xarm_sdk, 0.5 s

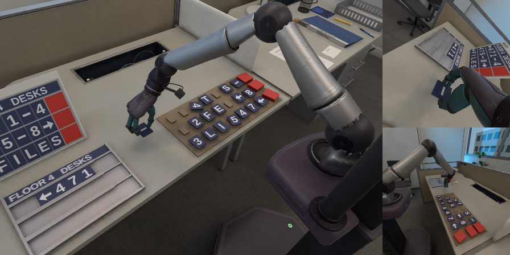R 500 403 62, -1 -1 -100, -23 97 0, 39, tips 15 19 124, 24 73 125, 7 74 125, -10 43 56, -22 42 51. Base. Camera -141 657 794, 56 -41 -72, -49 -86 10
arm.set_servo_cartesian([500.3, 402.6, 62.4, -179.8, -0.5, -166.4])
arm.set_gripper_position(347)
arm.move_thumb(15.2, 19.5, 124.2)
arm.move_index(24.1, 73.5, 125.5)
arm.move_middle(6.8, 73.8, 125.3)
arm.move_ring(-10.0, 43.3, 55.7)
arm.move_little(-21.6, 41.5, 51.1)
base.move(0.0, 0.0, 0.0)

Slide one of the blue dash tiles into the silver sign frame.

arm.set_servo_cartesian([463.2, 528.3, 61.1, -180.0, -0.1, -167.0])
arm.set_gripper_position(216)
arm.move_thumb(16.3, 33.3, 121.3)
arm.move_index(22.8, 66.5, 124.2)
arm.move_middle(5.8, 66.8, 123.3)
arm.move_ring(-10.4, 43.0, 55.8)
arm.move_little(-21.1, 41.3, 51.3)
base.move(-0.1, -0.1, 0.0)
